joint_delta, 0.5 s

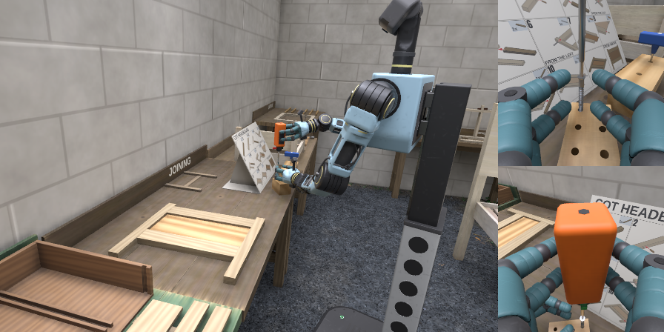R joints 6 41 -16 110 86 -34 45, 547 -145 1056, 65 72 -25, 74 -67 0, 34, tips 18 -23 129, 19 27 131, -19 28 131, -19 -23 129. L joints 17 0 -60 61 72 26 37, 522 -127 887, 85 -53 -7, -53 -85 0, 20, tips 19 18 131, 19 -18 131, -19 -18 131, -19 18 131. Torso joints 797. Base. Camera -151 1181 1376, 52 -80 -31, -83 -56 4

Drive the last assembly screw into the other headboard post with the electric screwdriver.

R499501500502499501501485t500538477i500444455m500444455r500551459 L562449482395481511562501t500500500i500500499m500500500r500500500 B500500500
